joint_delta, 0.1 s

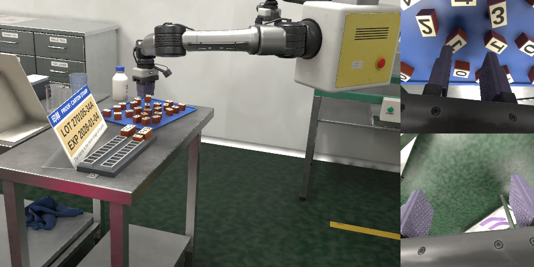R joints 102 27 -89 88 100 -97 62, 561 -108 301, 0 0 -100, 0 -100 0, 94. L joints 85 65 -100 81 90 -76 37, 535 503 84, 0 0 -100, -35 94 0, 35. Torso joints 337. Base. Camera -1077 1242 572, 80 -50 -35, -51 -86 5

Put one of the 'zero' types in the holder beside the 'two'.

L491403518394506491286500 B500500500
